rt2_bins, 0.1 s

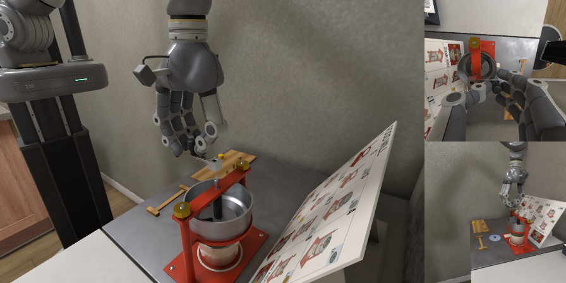R 624 154 253, -7 0 -100, -99 -14 7, 15, tips 0 -18 175, 30 12 176, 0 20 179, -30 12 176. Base. Camera 943 -73 426, -69 59 -41, 67 74 -5

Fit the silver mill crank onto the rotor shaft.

0 128 129 122 124 131 128 254 128 128 128 128 128 128 128 128 128 128 128 128 128 128 128
